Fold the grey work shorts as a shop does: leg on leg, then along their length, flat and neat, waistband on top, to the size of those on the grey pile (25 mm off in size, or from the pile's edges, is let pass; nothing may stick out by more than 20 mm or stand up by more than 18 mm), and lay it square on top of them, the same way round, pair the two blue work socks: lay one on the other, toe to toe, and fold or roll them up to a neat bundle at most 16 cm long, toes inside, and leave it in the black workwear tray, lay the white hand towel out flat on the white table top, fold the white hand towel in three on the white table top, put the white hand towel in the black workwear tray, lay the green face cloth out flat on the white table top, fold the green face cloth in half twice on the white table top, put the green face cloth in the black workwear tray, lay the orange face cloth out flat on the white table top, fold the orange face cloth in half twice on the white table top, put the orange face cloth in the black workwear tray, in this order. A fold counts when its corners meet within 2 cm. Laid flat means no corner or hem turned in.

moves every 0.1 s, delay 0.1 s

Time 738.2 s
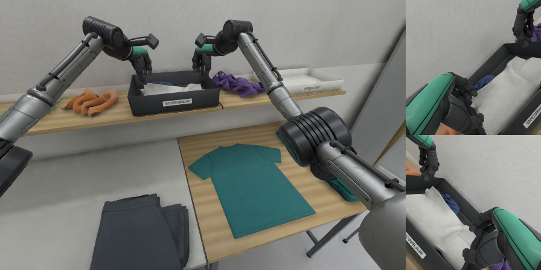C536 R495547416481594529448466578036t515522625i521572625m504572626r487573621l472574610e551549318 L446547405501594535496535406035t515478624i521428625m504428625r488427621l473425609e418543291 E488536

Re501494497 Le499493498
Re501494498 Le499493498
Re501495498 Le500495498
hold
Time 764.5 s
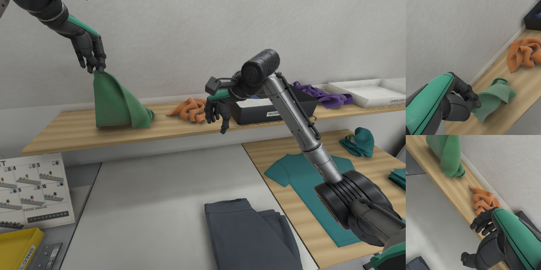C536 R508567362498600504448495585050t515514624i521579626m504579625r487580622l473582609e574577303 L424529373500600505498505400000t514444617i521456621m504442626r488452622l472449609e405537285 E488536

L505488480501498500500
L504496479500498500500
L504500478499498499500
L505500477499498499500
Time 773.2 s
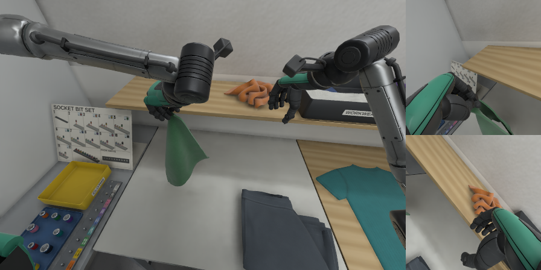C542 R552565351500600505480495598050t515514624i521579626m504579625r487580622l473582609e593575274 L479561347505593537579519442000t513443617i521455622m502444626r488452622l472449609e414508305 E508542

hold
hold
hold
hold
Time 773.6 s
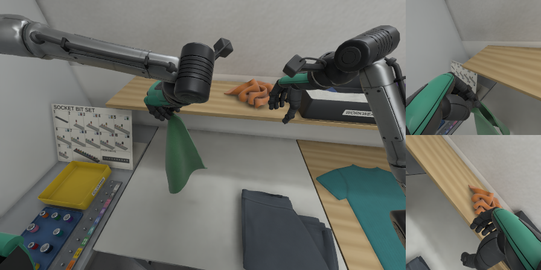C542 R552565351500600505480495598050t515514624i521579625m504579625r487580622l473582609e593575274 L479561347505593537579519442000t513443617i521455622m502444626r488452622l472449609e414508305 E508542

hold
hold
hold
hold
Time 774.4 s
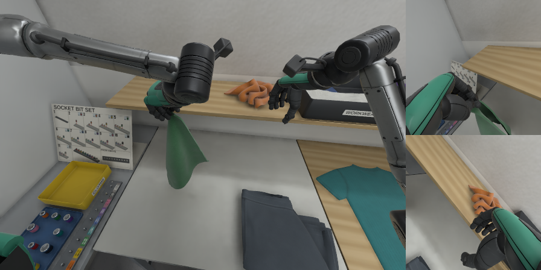C542 R552565351500600505480495598050t515514624i521579626m504579625r487580622l473582609e593575274 L479561347505593537579519442000t513443617i521455622m502444626r488452622l472449609e414508305 E508542

hold
hold
hold
hold
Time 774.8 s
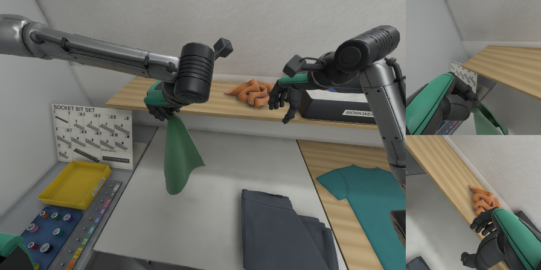C542 R552565351500600505480495598050t515514624i521579625m504579625r487580622l473582609e593575274 L479561347505593537579519442000t513443617i521455622m502444626r488452622l472449609e414508305 E508542

hold
hold
hold
hold
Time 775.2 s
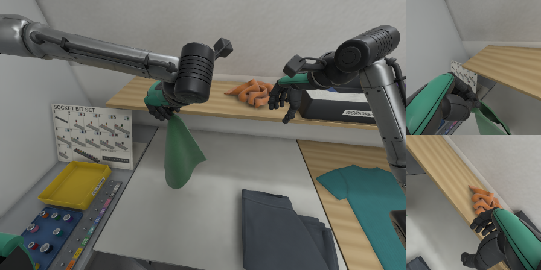C542 R552565351500600505480495598050t515514624i521579625m504579625r487580622l473582609e593575274 L479561347505593537579519442000t513443617i521455622m502444626r488452622l472449609e414508305 E508542

hold
hold
hold
hold
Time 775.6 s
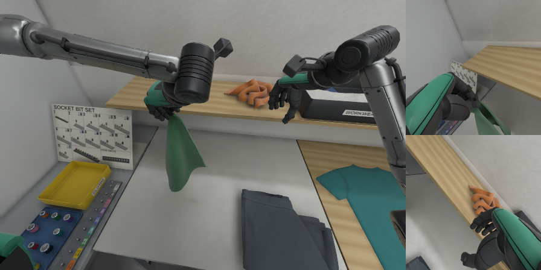C542 R552565351500600505480495598050t515514624i521579625m504579625r487580622l473582609e593575274 L479561347505593537579519442000t513443617i521455622m502444626r488452622l472449609e414508305 E508542

hold
hold
hold
hold
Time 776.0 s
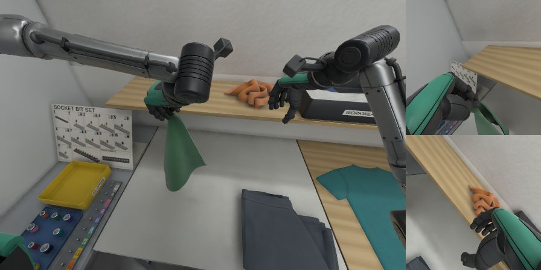C542 R552565351500600505480495598050t515514624i521579625m504579625r487580622l473582609e593575274 L479561347505593537579519442000t513443617i521455622m502444626r488452622l472449609e414508305 E508542

hold
hold
hold
hold
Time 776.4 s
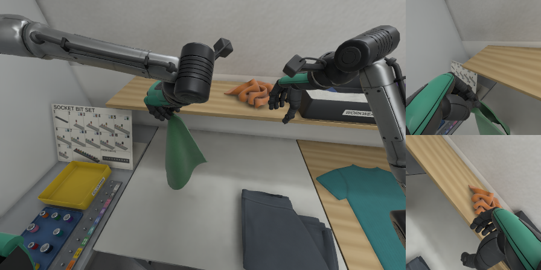C542 R552565351500600505480495598050t515514624i521579625m504579625r487580622l473582609e593575274 L479561347505593537579519442000t513443617i521455622m502444626r488452622l472449609e414508305 E508542

hold
hold
hold
hold
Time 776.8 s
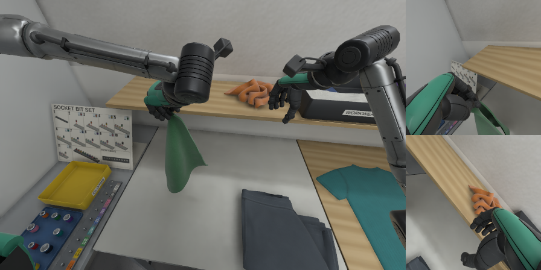C542 R552565351500600505480495598050t515514624i521579625m504579625r487580622l473582609e593575274 L479561347505593537579519442000t513443617i521455622m502444626r488452622l472449609e414508305 E508542

hold
hold
hold
hold
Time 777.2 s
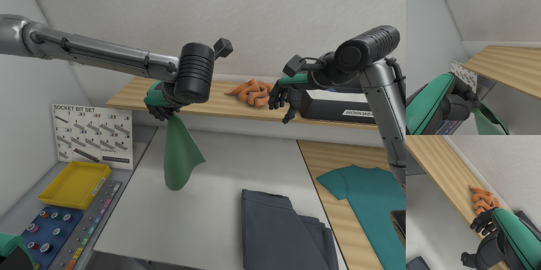C542 R552565351500600505480495598050t515514624i521579626m504579625r487580622l473582609e593575274 L479561347505593537579519442000t513443617i521455622m502444626r488452622l472449609e414508305 E508542

hold
hold
hold
hold
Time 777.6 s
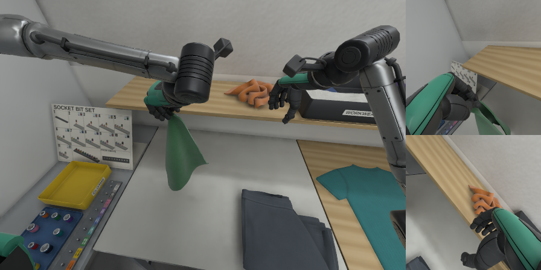C542 R552565351500600505480495598050t515514624i521579625m504579625r487580622l473582609e593575274 L479561347505593537579519442000t513443617i521455622m502444626r488452622l472449609e414508305 E508542

R496504498499501505500t500501500l500499500 L500499500499502500500
R492508497498502511500i500499500r500499500 L500499501498504501500
R490510497498503513500m500499500 L499498500498505502500
R490510497498504512500m499500500l500499500 L499498500499505502500
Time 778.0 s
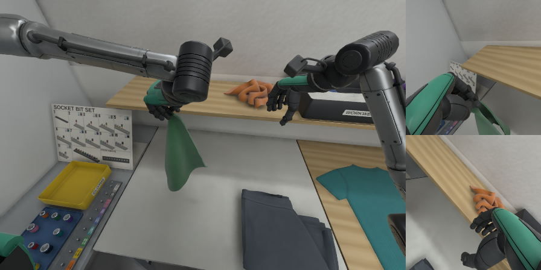C542 R550567351492600503482495598049t515515624i521579626m504579625r487580622l473581609e592577272 L479561348506593536577519439000t513443617i521455622m502444626r488452622l472449609e413508304 E508542

R490511496497504512500t500505500i500498500m500499500 L500498500499505502500
R491511496497503512500t500501500i500499500m499500500r500499500l500499500 L500499500498505502500
R491511496497503512500t500504500i500497500m500499500 L500499500498505502500
R490510497498503512500t500499500i500499500m500500501r500498500l500499500 L500498500498505502500
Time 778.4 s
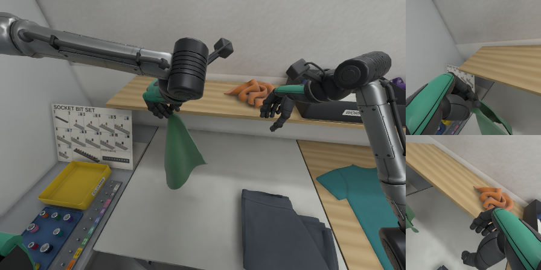C542 R545572349474596500488496599045t515518624i521577626m504578625r487579622l473581609e590583269 L479561348505594533571520433000t513443617i521455622m502444626r488452622l472449609e412508303 E508542

R490511497498503512500m500499500 L500498500498505502500
R490511496497504512500t500499500m500498500l500499500 L500499500499505502500
R490511496497504512500 L500499500499505502500
R490510496498503512500m501500500l500499500 L500498500498505502500
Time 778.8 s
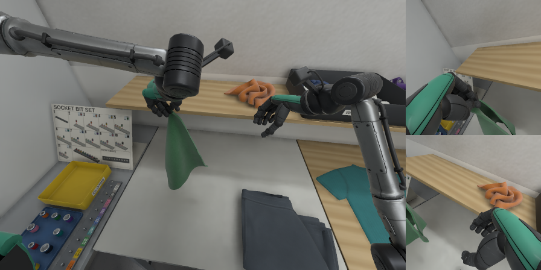C542 R540576348456590499493498600045t515517624i521576626m504577625r487577622l473580609e586589264 L479560348505595531565520427000t513443617i521455622m502444626r488452622l472449609e410507302 E508542

R487511497499503513500m500499500 L500498500498504502500
R484511498500504513500i500499500r500499500l500499500 L500498500498504502500
R482511498501504512500t500501500 L500498500499505501500
R482511498501504512500t500501500l500499500 L500499500499505501500
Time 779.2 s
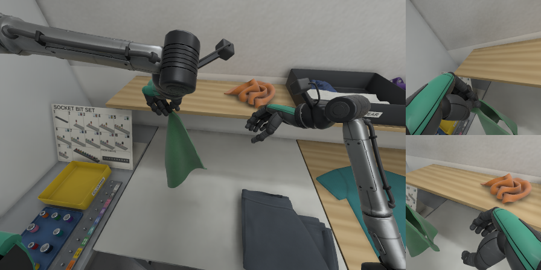C542 R534581346440580500499499600044t515517624i521576626m504576625r487577622l473579609e581596257 L479560348504596527560520422000t513443617i521455622m502444626r488452622l472449609e409507302 E508542

R482511498501504513500 L499499500498505501500
R482512498500504513500i500499500r500499500 L500498500498505501500
R482512498500504513500t500501500m500499500 L500498500498505502500
R482512499501504513500t499500500m501500500l500499500 L500499500499505502500
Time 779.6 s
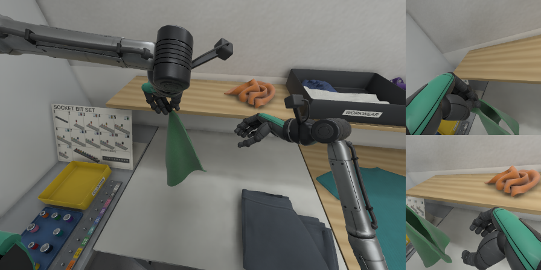C542 R525585346426567504505499600043t515518624i521575626m504576625r487576622l473578609e574602250 L479559348505597525553519417000t513443617i521455622m502444626r488452622l472449609e407508301 E508542

R482512498501504512500t500501500m500499500e488507481 L500499500499505501500
R482512498501504512500e496504481 L500499500498505501500
R482511498501504513500t500501500e500503482 L500498500498504502500
R483511498500503512500e500503484 L500499500499504502500
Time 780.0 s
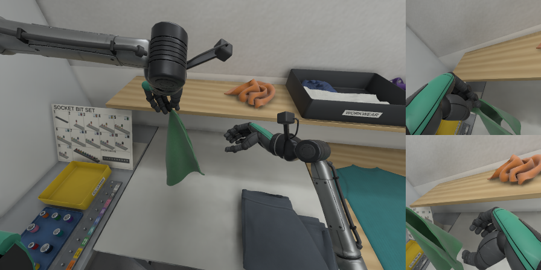C542 R517590346415552510511499599041t515518624i521575626m504575625r487575622l473577609e569605242 L479559348504597522546518413000t513443617i521455622m502444626r488452622l472449609e405508300 E508542

R489507498500502507500e500502491 L500499500499503501500
L500499500
hold
hold
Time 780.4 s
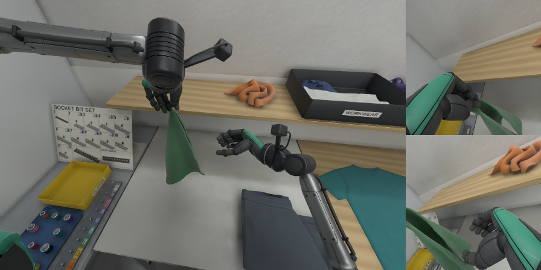C542 R512593345410542513514500599041t515519624i521575626m504575625r487575622l473577609e569606237 L479559348503598521542517411000t513443617i521455622m502444626r488452622l472449609e404508299 E508542

hold
hold
hold
R500500500
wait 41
R488493505e498499509
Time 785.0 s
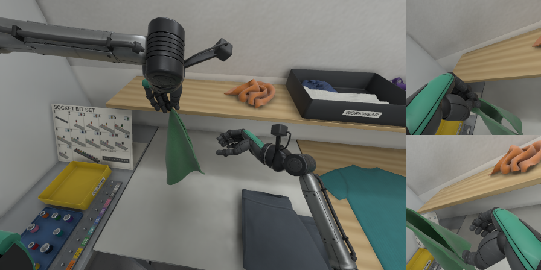C542 R512593345410542513514500599041t515519624i521575626m504575625r487575622l473577609e569606237 L479559348503598521542517411000t513443617i521455622m502444626r488452622l472449609e404508299 E508542

R477487510500500501500e499496519
R473484512e500495524
R473485512e501494525
R473485512e498494525
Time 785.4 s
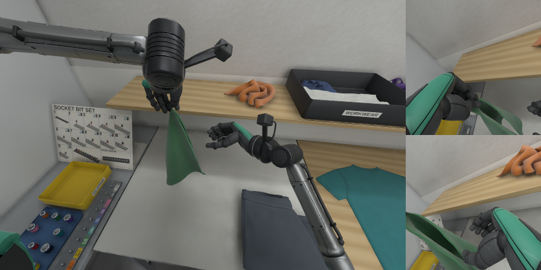C542 R503588349410542512514500599041t515519624i521575626m504575625r487575622l473577609e569605244 L479559348503598521542517411000t513443617i521455622m502444626r488452622l472449609e404508299 E508542

R475485511e499492524
R479492507e498494517
R484502504e500496509
R485506502e502497506
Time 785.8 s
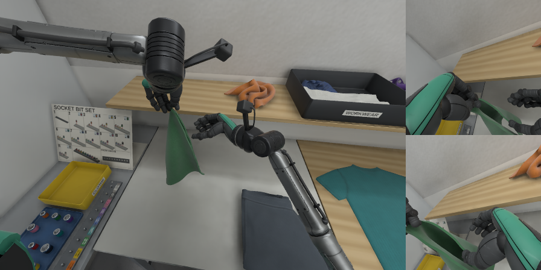C542 R492584353410542512514500599041t515519624i521575626m504575625r487575622l473577609e569602254 L479559348503598521542517411000t513443617i521455622m502444626r488452622l472449609e404508299 E508542

R486506502e500498505
R486506502e500498506
R486506502e501497507
R486505502e499497506
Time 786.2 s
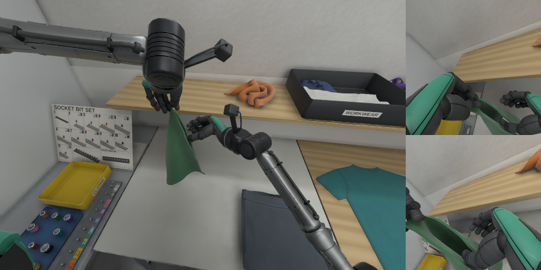C542 R486587354410542512514500599041t515519624i521575626m504575625r487575622l473577609e569601257 L479559348503598520542517411000t513442617i521455622m502444626r488452622l472449609e404508299 E508542

R487505502e498497506
R492503501e500498504
hold
hold
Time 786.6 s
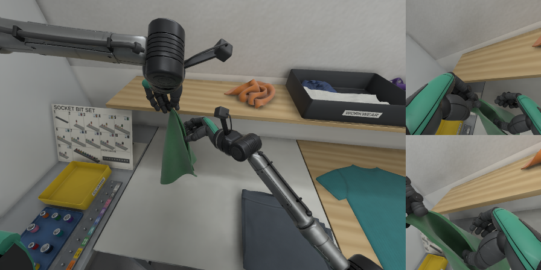C542 R482588355410542513514500599041t515519624i521575626m504575625r487575622l473577609e569599259 L479559348503598521542517411000t513443617i521455622m502444626r488452622l472449609e404508299 E508542

hold
R500500500
hold
hold
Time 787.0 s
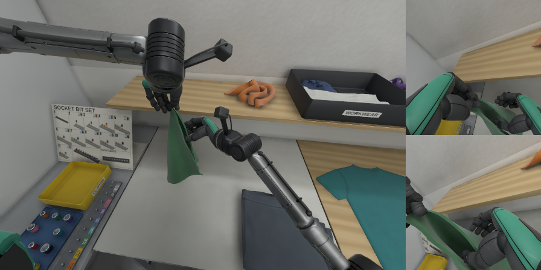C542 R482588355410542513514500599041t515519624i521575626m504575625r487575622l473577609e569599259 L479559348503598521542517411000t513443617i521455622m502444626r488452622l472449609e404508299 E508542

hold
hold
hold
hold
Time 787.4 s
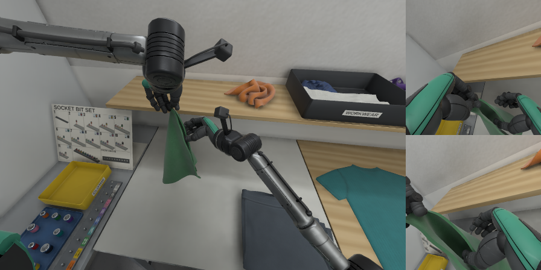C542 R482588355410542513514500599041t515519624i521575626m504575625r487575622l473577609e569599259 L479559348503598521542517411000t513443617i521455622m502444626r488452622l472449609e404508299 E508542

hold
hold
hold
hold
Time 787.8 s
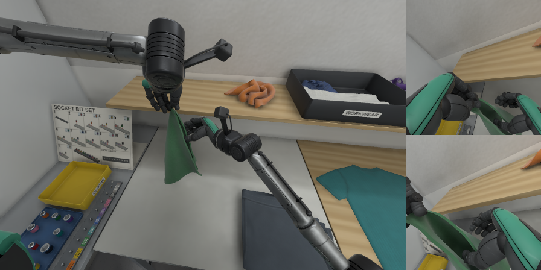C542 R482588355410542513514500599041t515519624i521575626m504575625r487575622l473577609e569599259 L479559348503598521542517411000t513443617i521455622m502444626r488452622l472449609e404508299 E508542

hold
hold
hold
hold
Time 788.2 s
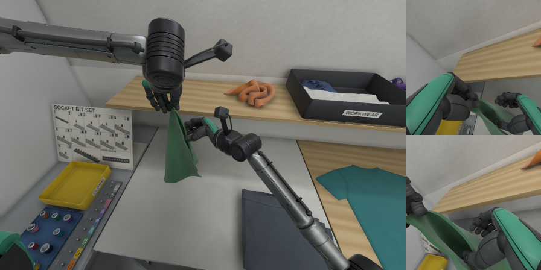C542 R482588355410542513514500599041t515519624i521575626m504575625r487575622l473577609e569599259 L479559348503598521542517411000t513443617i521455622m502444626r488452622l472449609e404508299 E508542

hold
hold
hold
hold
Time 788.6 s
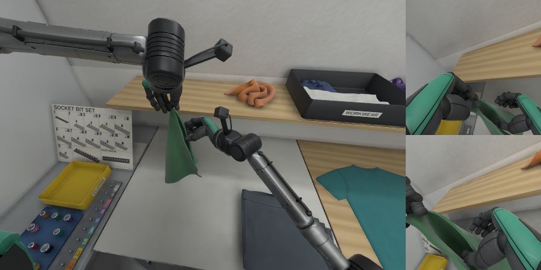C542 R482588355410542513514500599041t515519624i521575626m504575625r487575622l473577609e569599259 L479559348503598521542517411000t513443617i521455622m502444626r488452622l472449609e404508299 E508542

hold
hold
hold
hold
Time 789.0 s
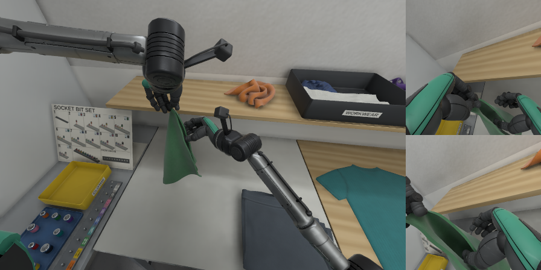C542 R482588355410542513514500599041t515519624i521575626m504575625r487575622l473577609e569599259 L479559348503598521542517411000t513443617i521455622m502444626r488452622l472449609e404508299 E508542

hold
hold
hold
R502507498
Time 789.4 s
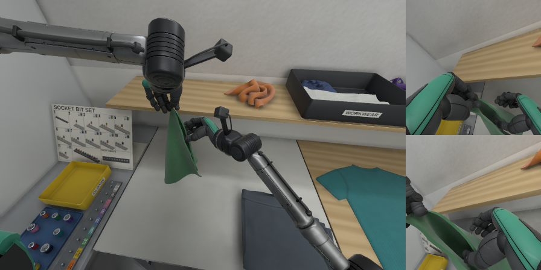C542 R482588355410542513514500599041t515519624i521575626m504575625r487575622l473577609e569599259 L479559348503598521542517411000t513443617i521455622m502444626r488452622l472449609e404508299 E508542

R504513496
R506516496500501499500
R506515496
R505514496
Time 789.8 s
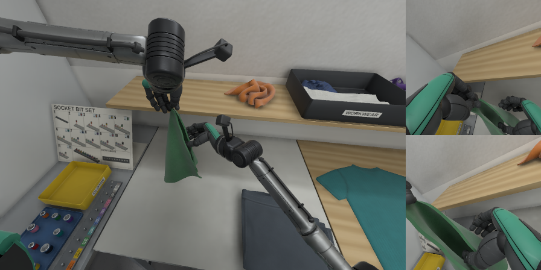C542 R484594354410542513515500599041t515519624i521575626m504575625r487575622l473577609e570600257 L479559348503598520542517411000t513443617i521455622m502444626r488452622l472449609e404508299 E508542

R504513496
R503512496
R503511496
R504512496
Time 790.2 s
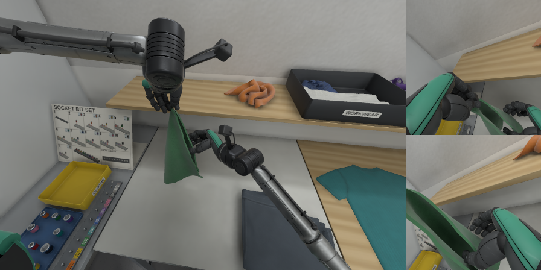C542 R485600352410542513515500599041t515519624i521575626m504575625r487575622l473577609e572601253 L479559348503598520542517411000t513443617i521455622m502444626r488452622l472449609e404508299 E508542

R504512496
R504512496
R504512497
R504513497
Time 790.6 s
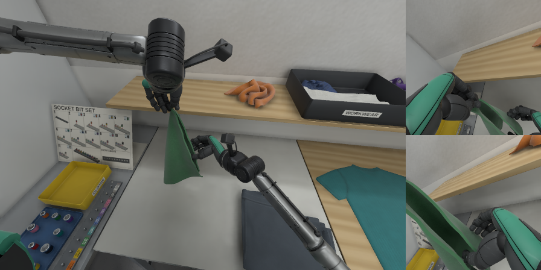C542 R487605351410543513515500599041t515519624i521575626m504575625r487575622l473577609e573602250 L479559348503598521542517411000t513443617i521455622m502444626r488452622l472449609e404508299 E508542

R504513497
R504513496
R504511497
R503507498
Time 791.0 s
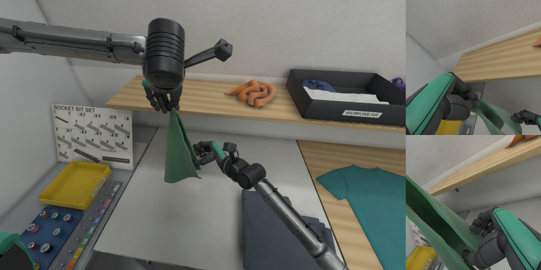C542 R489611349410543513515500599041t515519624i521575626m504575625r487575622l473577609e575602248 L479559348503598520542517411000t513443617i521455622m502444626r488452622l472449609e404508299 E508542

hold
hold
hold
hold
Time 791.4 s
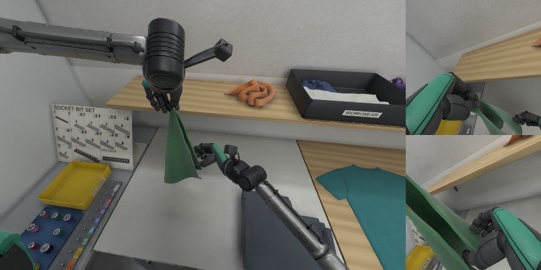C542 R489612349410542513515500599041t515519624i521575626m504575625r487575622l473577609e576602247 L479559348503598521542517411000t513443617i521455622m502444626r488452622l472449609e404508299 E508542

hold
hold
hold
hold
